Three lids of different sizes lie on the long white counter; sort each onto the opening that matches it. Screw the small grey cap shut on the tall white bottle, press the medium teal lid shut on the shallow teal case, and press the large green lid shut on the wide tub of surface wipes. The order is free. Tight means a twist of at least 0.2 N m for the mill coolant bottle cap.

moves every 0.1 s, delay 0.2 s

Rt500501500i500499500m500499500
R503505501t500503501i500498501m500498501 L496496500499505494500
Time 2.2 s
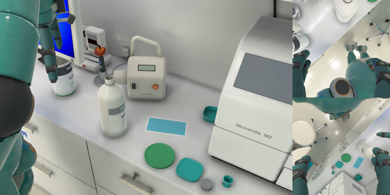C540 R443580382500600500478500598126t500425646i512574647m488574647e445558317 L424612437500600501523501403126t500575645i512426647m488426647e366575480

R509513503t500510503i500493502m500493502 L489490500499512484500
R514522506t500504501i500497501m500497501 L478487504498512478500
R519528508t500508503i500493502m500493502 L468489508497508476500
R518526508t500495498i500503499m500503499 L470494509497503481500
R512516505i500503498m500503498 L481499506497499490500
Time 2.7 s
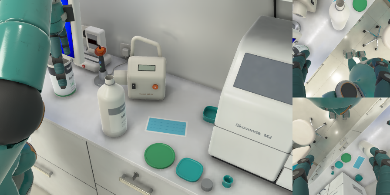C540 R447587384500600500478500598120t500432648i512569648m488569648e449560317 L417607438525597497508494400126t500575645i512426647m488426647e362586488

R507510502e502502499 L488501504497497496500
R505508501i500502499m500502499 L489501503497497497500
R505508502 L488501503497497497500
R506509503 L489502504498497497500
R507509502 L490502504498497497500e499511504
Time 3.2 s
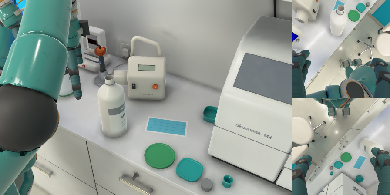C540 R453595386500600500478500598126t500427646i512571647m488571647e453564317 L408606441542590492509487401126t500575645i512426647m488426647e367604499

R506509502 L489501504497497497500e493511503
R505508502 L488501504496497497500e489512503
R506509503 L488501505496497496500e486512502
R509512503 L485503505495495496500e483514502
R511516504 L482505506493493496500e479518502
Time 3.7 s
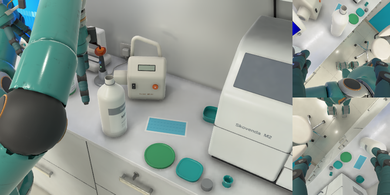C540 R456600388500600500478500598126t500427646i512572647m488572647e455566317 L402607443548587489513480403126t500575645i512426647m488426647e366611501

R511517504 L481505507492492496500e479519501
R511517505 L480506507492492496500e478522501
R514521506 L478508507491491496500e475525499
R520530508 L472511510485487496500e465538496
R526538510501500500500 L467515512480484495500e455550489
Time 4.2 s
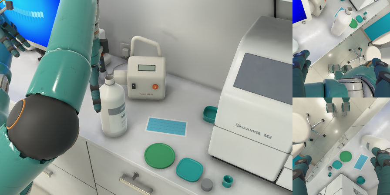C540 R462609390500600500478500598126t500427646i512572647m488572647e459570318 L392610447557580484523466409126t500575645i512426647m488426647e355621502

R528541511 L466518513478482496500e449556480
R528542510 L469520513478482498500e448555470
R528541510 L473520513477483499500e452551462
R528542511 L476520513477483500500e456548456
R528542511 L478521513477483500500e460542450
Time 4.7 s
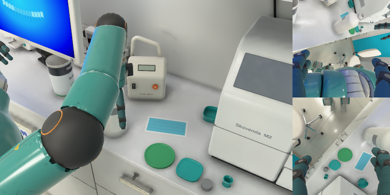C540 R477630396500600500478500598126t500427646i512572647m488572647e467579321 L375619453569568476544433440126t500575645i512426647m488426647e331648494

R528541511 L481522513477483501500e465536447
R529542510 L484522513477483501500e466528441
R528541511 L487522514477483501500e467519436
R527542511 L489522514477484500500e470510435
R527541511 L491523515477484500500e474502437
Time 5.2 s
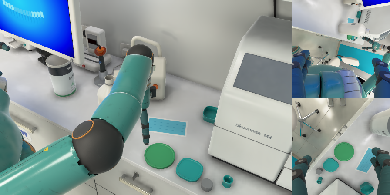C540 R492653402499600500478499598126t500427646i512572647m488572647e473593328 L364630461578556472556418491126t500575645i512426647m488426647e309670465

R525540509501500499500 L494524515477483500500e478494441
R522535508 L497524516477483500500e484491450
R517531506 L500524517477483499500e494499465
R512526505 L502525518476483499500
R506522503 L504525519477483498500
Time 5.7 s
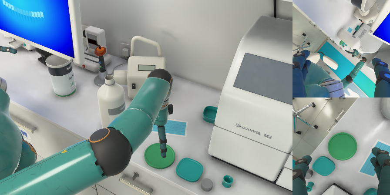C540 R506674407500600501478499598126t500427646i512572647m488572647e476608337 L361643470587544475550426545126t500575645i512426647m488426647e297670433

R503515501 L507524520478483497500
R501508500 L510525521478483496500
L512526522478482495500
L514526524478482494500
L516526525479482493500
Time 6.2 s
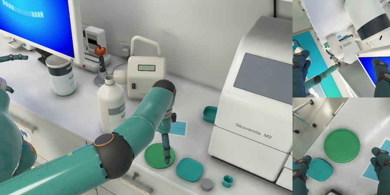C540 R508683408500600502478498598126t500427646i512572647m488572647e476615340 L365657481595529489524453585126t500575645i512426647m488426647e299676423

L517526526481481491500e518521489
L517525526483481490500e521524488
L516523524485483491500e520521490
L514519521488485492500
L511514516492488493500
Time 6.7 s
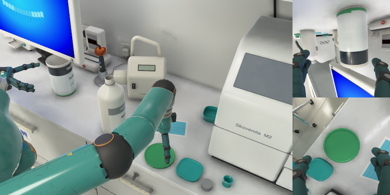C540 R508683408500600502478498598126t500427646i512572647m488572647e476615340 L374671496598513515487487598126t500575645i512426647m488426647e308687417

L508511511495492495500
L504506506498496498500
hold
hold
R498510501 L509499502
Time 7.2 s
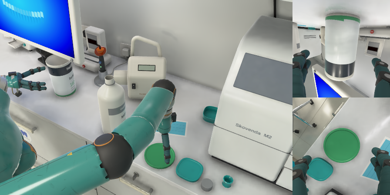C540 R508683408500600502478498598126t500427646i512572647m488572647e476615340 L378677503595507529471500596126t500575645i512426647m488426647e315694414

R497521501500499501500 L520499506
R498525501 L528499508
R499524501e500510503 L531499508
R499521501 L529499508
R499517500 L524499507
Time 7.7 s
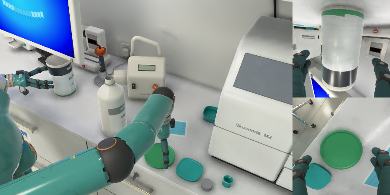C540 R507691409499600502477498597126t500427646i512572647m488572647e477619340 L388677506595507529471500596126t500575645i512426647m488426647e316695417

R500513499 L518499505e507505510
R500509499 L513500503
L507500501
R500503500
Rt500501500 L500500500
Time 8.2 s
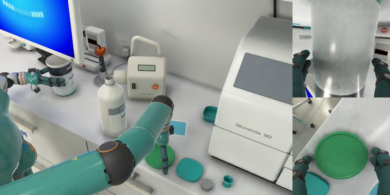C540 R507698409499600502477498597126t500426645i512572647m488572647e477623341 L398677509595507529471500596126t500575645i512426647m488426647e320698424

hold
Rt500505500i500496500m500496500 Lt500496500i500504500m500504500
Rt500513501i500488500m500488500 Lt500488500i500512500m500512500
Rt500514501i500488500m500488500 Lt500488500i500512500m500512500
Rt500510501i500499500m500499500 Lt500490500i500511500m500511500
Rt500515503i500491502m500491502 Lt500493500i500511500m500511500
Rt500528504i500481503m500480503 Lt500494500i500511500m500511500
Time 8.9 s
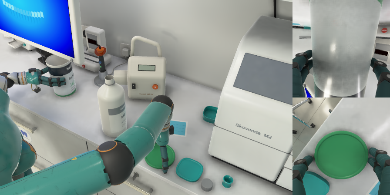C540 R507698409500600501477499597114t500432645i512563647m488563647e477623342 L398677509595507529471500596111t500565646i512437647m488437647e320698424

Rt500539501i500471502m500471502 Lt500501500i500499500m500499500
Lt500492502i500507501m500507501
Rt500539499i500473501m500472501 Lt500477502i500517501m500518501
Lt500466500i500527500m500528500
hold
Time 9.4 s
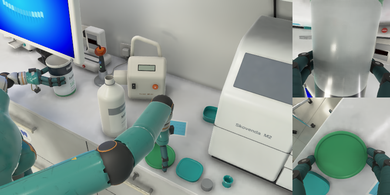C540 R507698409500600501477499597108t500436646i512561647m488561647e477623342 L398677509595507529471500596101t500561646i512443647m488442647e320698424

L501500500499500500500t500464497i500530498m500531498
hold
hold
hold
R499495501 L503499495
R497486500 L507498488500501500500
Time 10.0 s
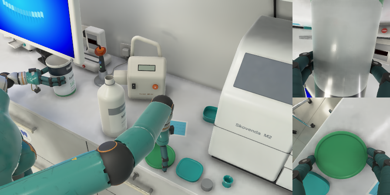C540 R507698409499600501477498597107t500437646i512561647m488561647e477623341 L398677509595507529470500596097t500559646i512445647m488445647e320698424

R491475496500498500500 L511497479500506500500i500527499m500528499
R482471492500496500500 L513497473500510499500
R470471488501492499500e504470477 L514497472500513499500
R460475484501488499500e503470472 L514497473500515500500
R455478483500485499500e500472474 L513497474500515500500
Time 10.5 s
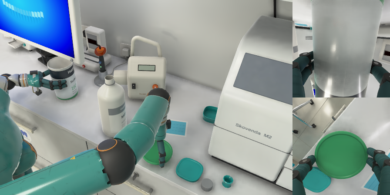C540 R503689407500600501474498597107t500437646i512561647m488562647e478616337 L403677501597507522478500598098t500560646i512446647m488445647e320698422

R453480484500483500500e499477478 L513498475500515500500
R451481489501482500500e497481486 L513498476500515500500
R451480496501481499500e495482493 L512498477500515500500
R452478505501480499500e493484505 L512497478501515499500
R454478514500480500500e491487517 L512498477500515499500
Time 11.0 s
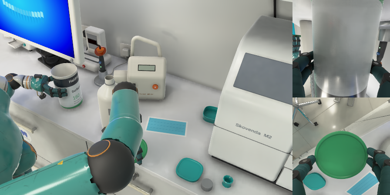C540 R479677399502600503448498585107t500437646i512561647m488562647e478602324 L410677486600508494506501600098t500560646i512446647m488445647e320698426

R458480522500480500500e489489525 L512499477500515500500
R460479528501480499500e487490529 L513498476500516500500
R462479531502481499500e485492532 L513498475500515500500
R462479532502481500500e483493533 L513498475501514500500
R462479532502481500500 L513498476501512500500
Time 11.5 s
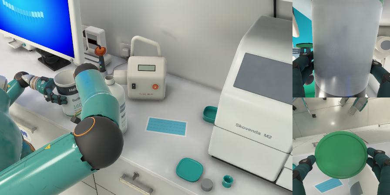C540 R454665408503600506420499559107t500437646i512561647m488562647e472594333 L417677473594507465535500594098t500560646i512446647m488445647e322699435

R464480531502483499500 L511499479500509500500
R465482530502485500500 L509499482500506500500
R468483528501487500500 L507500485500504500500
R472487524501490500500e479496524 L505500489
R478491519501493500500e482495517 L504500492
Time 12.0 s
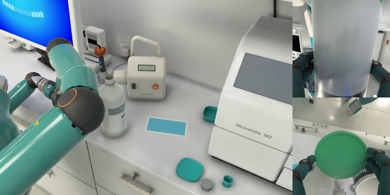C540 R434654425501600509404498530107t500437646i512561647m488562647e462591350 L424677460585507447553500585098t500560646i512446647m488445647e326700440

R484498513501495500500
R490503508
R496504504
hold
R500500499
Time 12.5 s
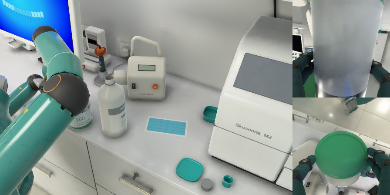C540 R423650435500599510402498517107t500437646i512561647m488562647e453590360 L426677456584507446554500584098t500560646i512446647m488445647e327701439

hold
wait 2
L500501499
L500502499
L499502500
hold
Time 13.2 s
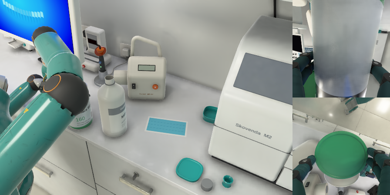C540 R422651435500599510402498517107t500437646i512561647m488562647e453590360 L426678456584507446554501584098t500560646i512446647m488445647e327701439

hold
R502500512
R505500524500500499500
R506500531
R505500532 Le503502498
R504501527
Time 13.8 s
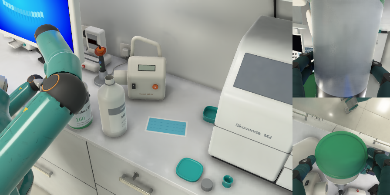C540 R424651440500599510402498517107t500437646i512561647m488562647e451592364 L426678456584507446554501584098t500560646i512446647m488445647e327701439

R504503521
R502504513
R501505506
R501505502
R500505501501500500500t500537500i500472501m500471501
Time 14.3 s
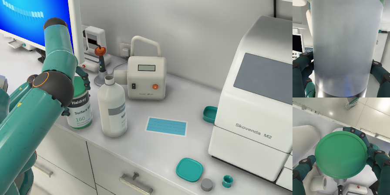C540 R426652453500600510402499517107t500437646i512561647m488562647e441598374 L426678456584507446554501584098t500560646i512446647m488445647e328701438

R500503501
R500502502
R500502503497500500500
R500502503494500501500
R500502503494500501500
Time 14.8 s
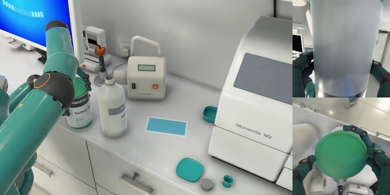C540 R426654454500599511402498517107t500437646i512561647m488561647e442599374 L426678456584507446554501584098t500560646i512446647m488445647e328701438

R500503501494500501500
hold
hold
L500502500
hold
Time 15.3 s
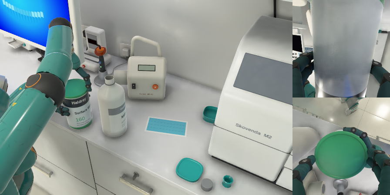C540 R426655455499600501402499518107t500437646i512561647m488561647e434603380 L426678456584507446554501584098t500560646i512446647m488445647e328701438

Rt500527502i500479502m500478502
Rt500509501i500493501m500493501
R500500500t500499500i500501500m500501500
Rt500498500i500502500m500502500
R500499500t500498500i500503500m500503500
R500496500t500497500i500504500m500504500
R500493500
R500492500t500497500i500501500m500501500
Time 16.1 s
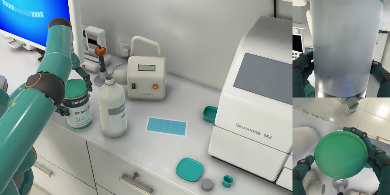C540 R426655455499600501402499518113t500433645i512563647m488564647e434603380 L426678456584507446554501584098t500560646i512446647m488445647e328701438

R500492500t500499500
R500495500t500501501i500501500
hold
Rt500501500
hold
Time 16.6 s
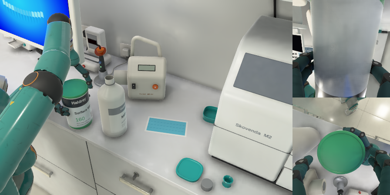C540 R426651455499600501402499518119t500430645i512566647m488567647e433601380 L426678456584507446554501584098t500560646i512446647m488445647e328701438

R500500500499500500500t500504500i500497500m500497500
R500500501t500512500i500489500m500489500
R499500502
Rt500509499i500490499m500490499
Rt500505500i500490500m500490500
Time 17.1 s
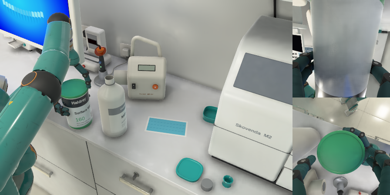C540 R426651455499600500402499518104t500439646i512561647m488560647e432602380 L426678456584507446554501584098t500560646i512446647m488445647e328701438

R500501500t500504500i500491500m500496500
Rt500505500i500495500m500495500
Rt500501500i500500499m500499500
Rt500505501i500494500m500491500
R500501500t500501500i500498500m500498500
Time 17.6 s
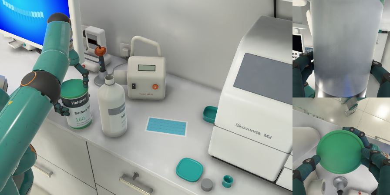C540 R426652455499600500402499518084t500448646i512549647m488550647e431602381 L426678456584507446554501584098t500560646i512446647m488445647e328701438

Rt500503500
Rt500513499i500491499m500492499
R500501500t500502500i500501500m500501500
R500504500
R501508500t500495500
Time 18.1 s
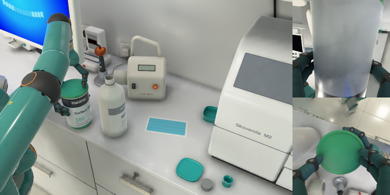C540 R426652455499600500402499518070t500456646i512543646m488543646e431602381 L426678456584507446554501584098t500560646i512446647m488445647e328701438

R501510500e502500500
R500513500i500502500m500502500
R499513501t500496500i500502500m500502500
R500513501t500495500
Ri500503500m500503500
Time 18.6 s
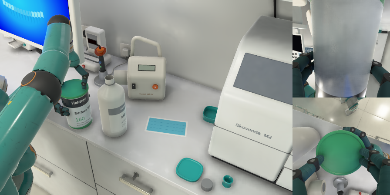C540 R426653455499600501402499518074t500455645i512546646m488546646e432601380 L426678456584507446554501584098t500560646i512446647m488445647e328701438

Rt500494501i500503501
R499508501m500503501
R499503501t500493501
R500500501t500493500i500504501m500503501
R500497500i500504501
R500496500t500499500
R500496500t500503500i500499500m500499500
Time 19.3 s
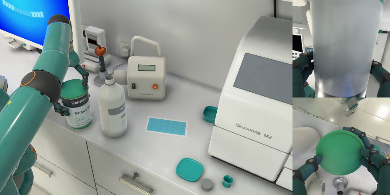C540 R426653455499600500402499518081t500449646i512547647m488548647e431602381 L426678456584507446554501584098t500560646i512446647m488445647e328702438

R500498501t500504500
Ri500498499m500498499
R500500500
Rm500499500
R500499499t500498500i500502500m500502500
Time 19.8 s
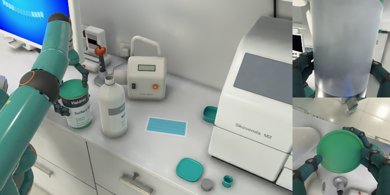C540 R426651455499600500402499518079t500451645i512548647m488548647e431601381 L426678456584507446554501584098t500560646i512446647m488445647e328702438

R496496492
R492492482i500502500m500502500 L500502501
R497491470 L497499506
R505492461e538481468 L494497512501499500500
R516497456499499501500e540484463 L490496520500495500500
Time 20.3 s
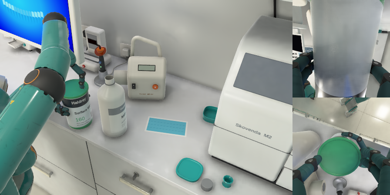C540 R424649449499600500402499517082t500450645i512549647m488549647e436598377 L426678456584507446554501584098t500560646i512446647m488445647e328702438

R524501454 L486495525500490500500
R531504454499497501500 L484497527500487500500
R535506456499495500500 L485498527500486500500
R538507460499494500500e530504461 L486498526500485499500
R540508464499494500500e526505460 L487499524500484499500
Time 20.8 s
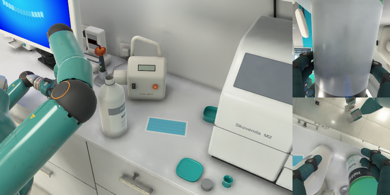C540 R436649426499600500401499514083t500449645i512549647m488549647e458592356 L419677469591508460540501592098t500560646i512446647m488445647e323699437

R542510467499494500500e523509463 L487499522500485500500
R545510469499493501500e520511466 L487499522500485500500
R547511473500492500500 L488499523500485500500
R547512475500492500500 L488499522500485500500
R548512476499492500500 L487499523500485500500e500501488
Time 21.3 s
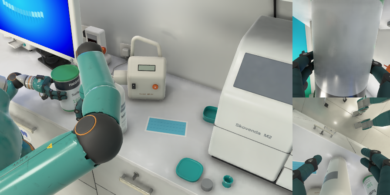C540 R459653407498600500400498502083t500449645i512549647m488549647e472596335 L412676483599507488512500599098t500560646i512446647m488445647e320698429

R547511477499492500500 L487498523500485500500e501502490
R548512477500492499500 L487498525500485500500e500501493
R548512476500493499500 L487499525500486500500e500500495
R549511476500493500500 L488499523500488500500e500499497
R548511477500492500500 L489500520500490500500e500499500
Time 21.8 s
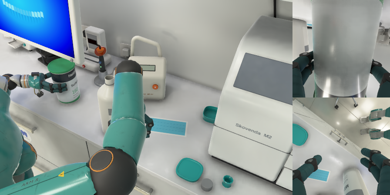C540 R486660394499600499401499486083t500449645i512549647m488549647e479604321 L404676497598507516484500599098t500560646i512446647m488445647e320698423

R548513477500492499500 L491501517500493500500e500500503
R548514478500493499500 L492501514500496500500e500500505
R549515480500493500500 L494501511e500500506
R548518483500494500500 L496502508
R545520486500495499500 L498502505
